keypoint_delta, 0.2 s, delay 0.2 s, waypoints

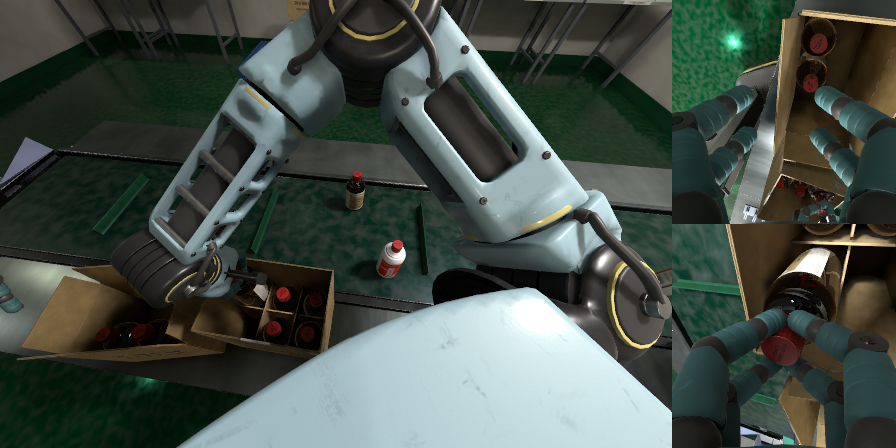R -211 435 175, -11 93 34, -16 32 -93, 0, tips 20 -6 130, 19 11 130, -19 4 130, -19 -8 130. L -499 342 52, 8 99 -15, -17 17 97, 44, tips 18 30 131, 19 -30 131, -19 -30 131, -19 30 131. Base. Head -30 56. Camera 1483, 0 83 56, 100 0 0

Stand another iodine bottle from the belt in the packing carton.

R499590500501501496503499504t499507496i500488495m500485492r500514493 L500501501500500503501498494t500501500i500500500m500500500r500500500 B500500500 E500500
